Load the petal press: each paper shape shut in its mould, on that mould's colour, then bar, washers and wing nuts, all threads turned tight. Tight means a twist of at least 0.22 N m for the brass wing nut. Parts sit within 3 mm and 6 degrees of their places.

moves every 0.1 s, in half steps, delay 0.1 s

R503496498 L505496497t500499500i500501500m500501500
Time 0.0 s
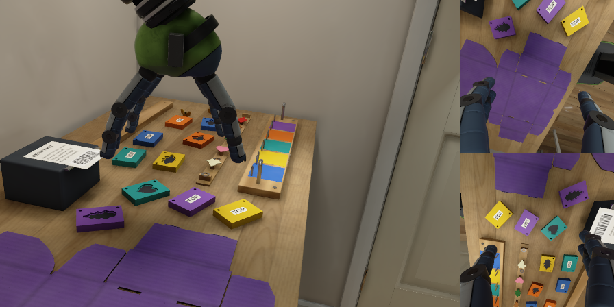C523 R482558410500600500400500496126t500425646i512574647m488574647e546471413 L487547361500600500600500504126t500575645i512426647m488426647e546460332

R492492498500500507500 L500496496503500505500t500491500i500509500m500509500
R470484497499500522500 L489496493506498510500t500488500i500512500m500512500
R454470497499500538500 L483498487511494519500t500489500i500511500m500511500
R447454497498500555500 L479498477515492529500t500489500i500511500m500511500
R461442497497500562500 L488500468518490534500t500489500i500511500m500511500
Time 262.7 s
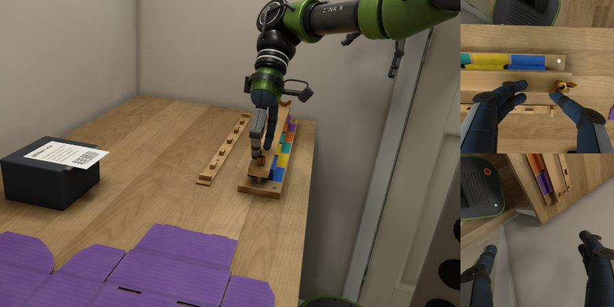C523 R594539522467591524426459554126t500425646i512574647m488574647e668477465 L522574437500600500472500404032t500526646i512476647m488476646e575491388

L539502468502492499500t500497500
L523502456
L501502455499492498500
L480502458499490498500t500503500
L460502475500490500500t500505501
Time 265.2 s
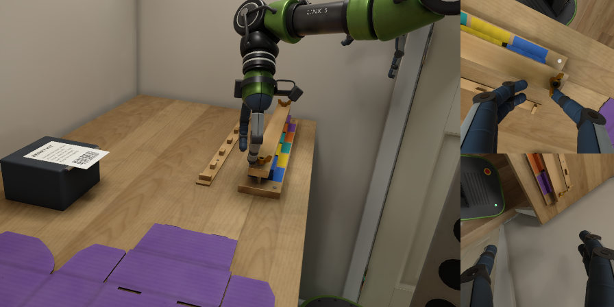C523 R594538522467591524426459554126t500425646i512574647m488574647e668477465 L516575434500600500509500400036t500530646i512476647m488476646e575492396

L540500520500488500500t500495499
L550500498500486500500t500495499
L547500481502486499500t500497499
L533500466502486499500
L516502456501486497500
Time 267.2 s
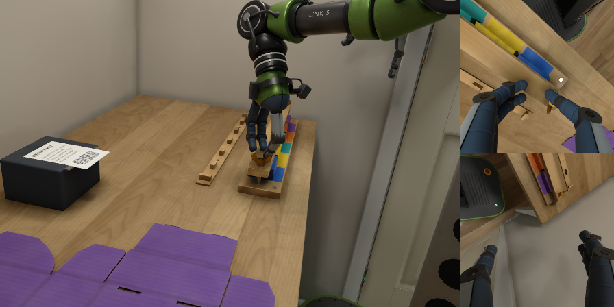C523 R595539523467591524426459554126t500425646i512574647m488574647e668477465 L523575433500600501535500406027t500520644i512476647m488476646e577492394

L469502463500496500500t500505502
L461502477t500506502
L457502491t500504501
L466502502
L475500505t500499500i500503500m500503501
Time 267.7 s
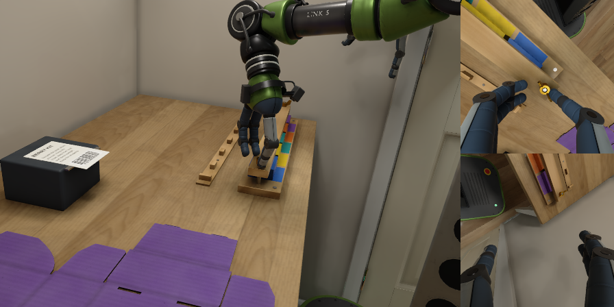C523 R595538522467591524426459554126t500425646i512574647m488574647e668477465 L517575428501600501537500407035t500528646i512476647m488476646e577492398

L490500503t500494498i500503499m500502500
L503500498t500488497i500506499m500505499
L521500488t500484495i500508497m500507497
L531500482t500485495i500508497m500507497
L531500482t500487496i500507498m500507498
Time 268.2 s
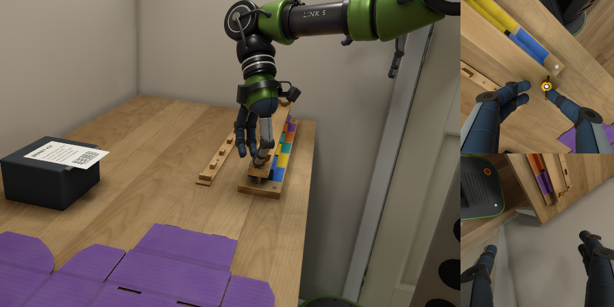C523 R595538522467591524426459554126t500425646i512574647m488574647e668477465 L518575427500600500537500407018t500519644i512484644m488483644e578492397

L525500487t500504502i500495502m500496502
L515500494t500508504
Lt500510504
Lt500504501
Lt500500499
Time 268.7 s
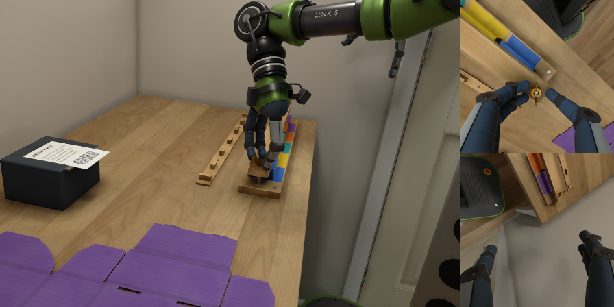C523 R595539522467591524426459554126t500425646i512574647m488574647e668477465 L521575426500600501536500407027t500523646i512480646m488479646e581491395

Lt500499499
hold
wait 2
Lt500495500i500504500m500504500
hold
Li500504500m500504500
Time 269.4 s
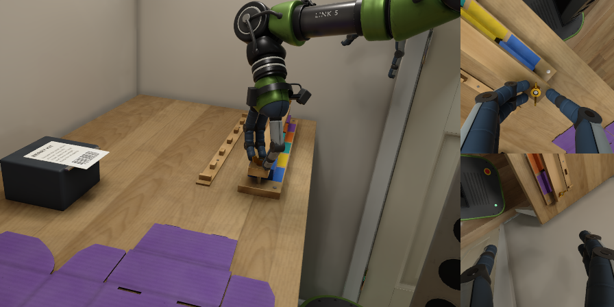C523 R595538522467591524426459554126t500425646i512574647m488574647e668477465 L521575426500600501536500407023t500520645i512481646m488480646e581491395

Lt500495500i500504500m500504500
Lt500496500i500504500m500504500
Lt500495500i500504500m500504500
Lt500495500i500504500m500504500
Lt500495500i500504500m500504500
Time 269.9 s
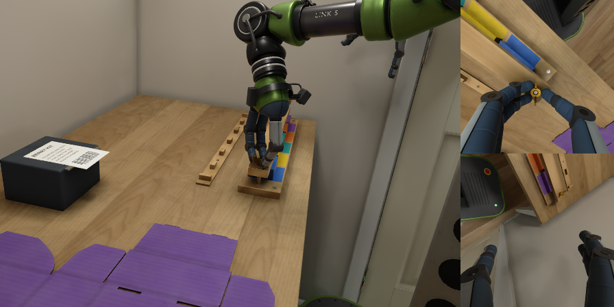C523 R595538522467591524426459554126t500425646i512574647m488574647e668477465 L521575426500600501536500407010t500514645i512487646m488486646e581491395

Lt500501500i500505500m500504500
Li500499500m500505500
Lt500488495i500508497m500508497
Lt500475487i500517492m500515492
Lt500471484i500521490m500518490
Lt500476487i500518491m500515492
L499498503500508500500t500475486i500520490m500518491
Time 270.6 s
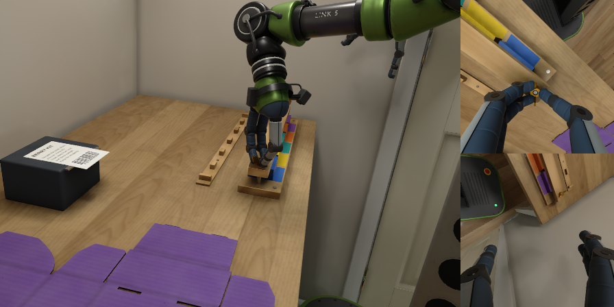C523 R595538522467591524426459554126t500425646i512574647m488574647e668477465 L521575425500600501536500407003t500510644i512489646m488490646e581491395

L499498503498522501500t500473484i500523488m500520490
L498496501498540501500t500472483i500524488m500521489
L498496501498556501500i500524487
L500498500500568500500
L500498500500574500500i500525487m500519490
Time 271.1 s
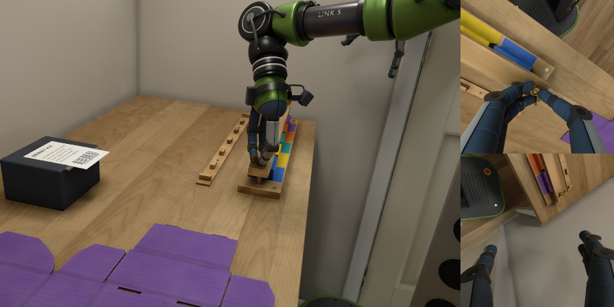C523 R595538522467591524426459554126t500425646i512574647m488574647e668477465 L521575425500600500515500401001t500509643i512488647m488492645e581490392

L500502500500574500500
L501502502500574500500
L501502502500576500500
L501502502502576499500
L500502500502576499500
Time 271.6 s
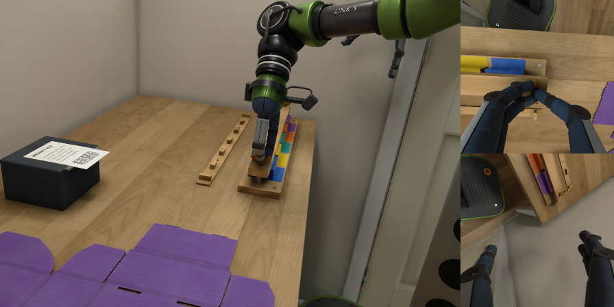C523 R595539522467591524426459554126t500425646i512574647m488574647e668477465 L520575426500600499464499407000t500505641i512487647m488493645e584488385

L500502500502576499500
L500502500500576500500
L501502502500576500500
L500502500500570500500
L500502500502558499500
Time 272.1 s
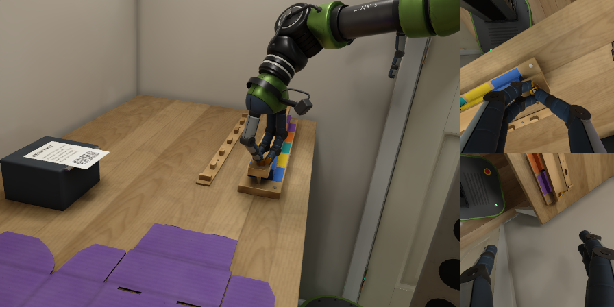C523 R595539522467591524426459554126t500425646i512574647m488574647e668477465 L520575426500600499423499437000t500505641i512486647m488494645e588485379

L500502500502546499500t500478487i500528485
L502502499500538500500
L502502499500536500500
L500502500500536500500m500514492
L500500500500490500500
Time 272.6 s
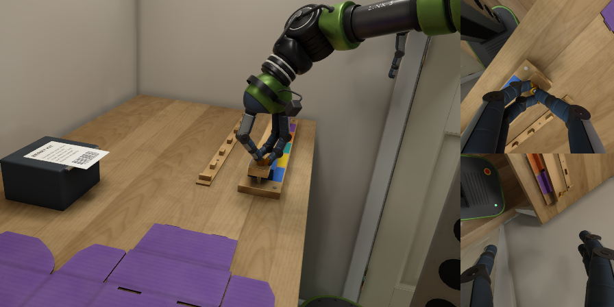C523 R595539522467591524426459554126t500425646i512574647m488574647e668477465 L520575426499600500407499462000t500505642i512486648m488496644e592483377

hold
hold
hold
hold
L499500498t500488494i500515494m500508496
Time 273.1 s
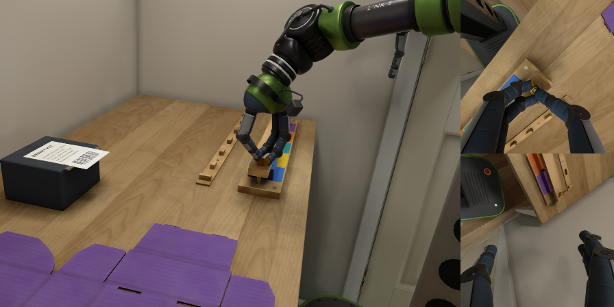C523 R595538522467591524426459554126t500425646i512574647m488574647e668477465 L520575426499600500410499456000t500505642i512486647m488494644e590483377

Lt500501500i500501500m500501500
Lt500502500i500499500m500499500
Lt500503500i500497500m500498500
Lt500505500i500497499m500496499
Lt500511502i500493499m500490501
Lt500515503m500486501
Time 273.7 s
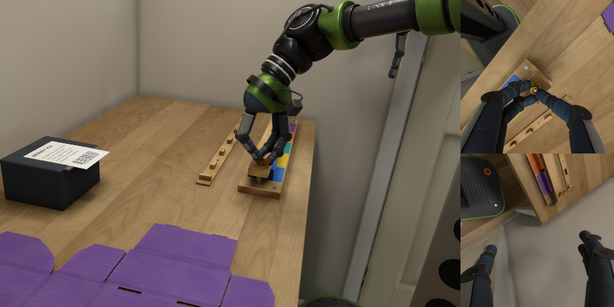C523 R595538522467591524426459554126t500425646i512574647m488574647e668477465 L520575426499600500410499456004t500508642i512483647m488491644e590483378

Lt500513503i500496499m500485502
Lt500507502i500499499m500493501
Li500501500m500499501
hold
hold
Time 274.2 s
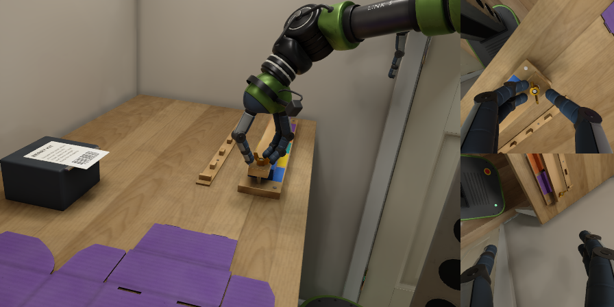C523 R595538522467591524426459554126t500425646i512574647m488574647e668477465 L520575426499600500410499456026t500522645i512479647m488479646e590483378

L500492500
L500480500
L500466512504492500500
L499452533509474499500
L503450552515454498500
L514460566519434496500
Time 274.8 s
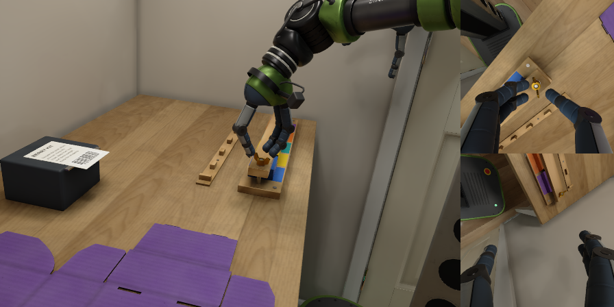C523 R595538522467591524426459554126t500425646i512574647m488574647e668477465 L520569429499600503414501450025t500522645i512479647m488479647e589484377

L523476570522424494500
L530488573521416492500
L531496572521414492500
L530498573520414490500
L528500574520414490500
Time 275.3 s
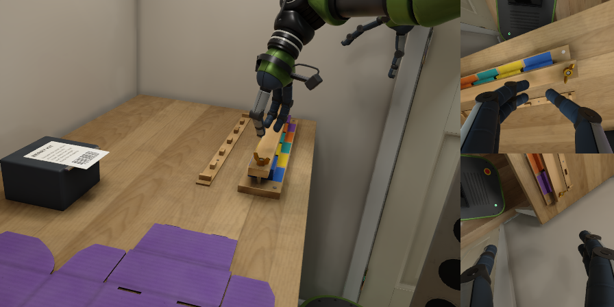C523 R595538522467591524426459554126t500425646i512574647m488574647e668477465 L525565443497599517453514413025t500522645i512479647m488479647e578488379

L522500576518414491500
L520502577518412491500
L517500579515412491500
L517500579514412492500
L516500577513412490500
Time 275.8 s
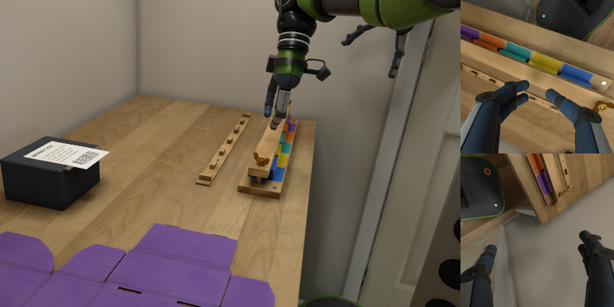C523 R595538522467591524426459554126t500425646i512574647m488574647e668477465 L529565459489596526512527404025t500522645i512479647m488479647e570491388

L516500577511412491500
L515500575509412492500
L512500574508412490500
L512500572507412491500
L512498572506410490500
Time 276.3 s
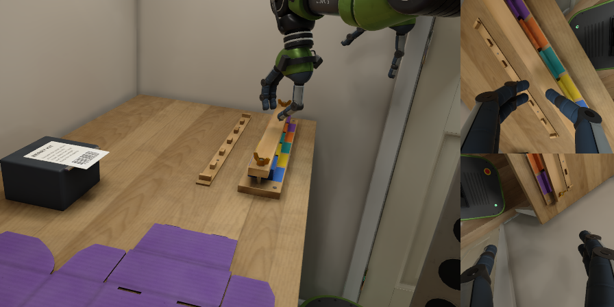C523 R595539522467591524426459554126t500425646i512574647m488574647e668477465 L531565475479595522566531432025t500522645i512479647m488479647e564494397

L513498569504410491500
L515498568504410491500
L516500565501412490500
L517500564501412490500
L517498564500412488500
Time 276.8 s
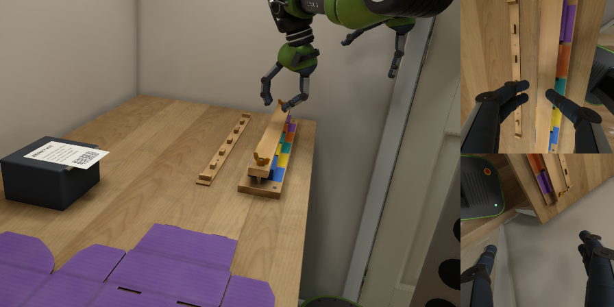C523 R595539522467591524426459554126t500425646i512574647m488574647e668477465 L534565489474596509595527485025t500522645i512479647m488479647e560495407

L517498564500412488500
L517498564500410488500
L517498564503410489500
L517496567503412489500
L516496570504412488500
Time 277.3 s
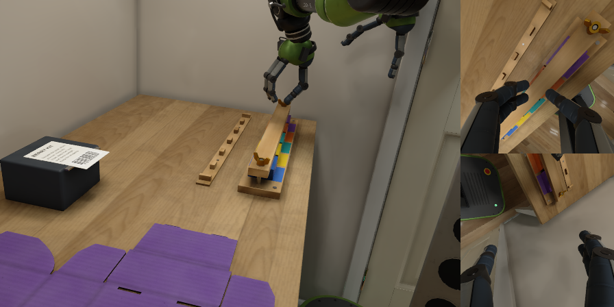C523 R595539523467591524426459554126t500425646i512574647m488574647e668477465 L537565502481598494587520544025t500522645i512479647m488479647e557495417

L516496577506412490500
L516498581508412490500
L517500588513412490500
L518502589515414491500
L519508586518418491500
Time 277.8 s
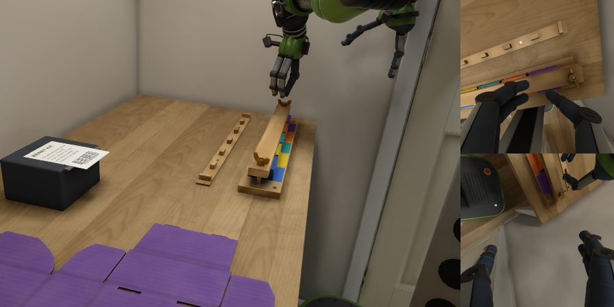C523 R595539523467591524426459554126t500425646i512574647m488574647e668477465 L541565519493599491546512588025t500522645i512479647m488479647e556493426

L520514572516430493500
L519518552515448494500
L514518531510466497500
L508516514
L504514502
